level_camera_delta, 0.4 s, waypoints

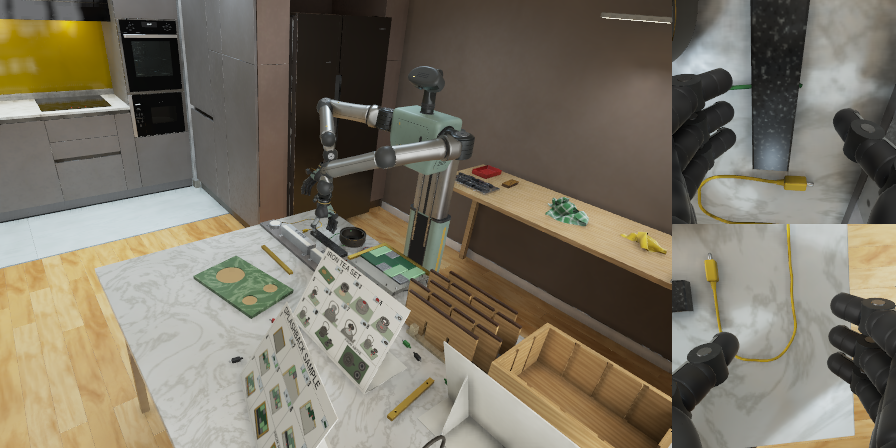R -68 926 2019, -38 91 -18, -60 -9 80, 61, tips 0 -41 145, 23 39 147, 0 38 147, -23 38 146. L 8 1018 1815, 2 100 0, -81 2 -59, 68, tips 0 44 145, 23 -42 147, 0 -42 147, -23 -42 147. Base. Camera 1080, 3 47 88, 100 -7 0

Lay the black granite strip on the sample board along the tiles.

R500500500500500500501t500500500i500500499m500500500r500500500 L501538501501501501499t500500500i500500500m500500500r500500500 B500500500
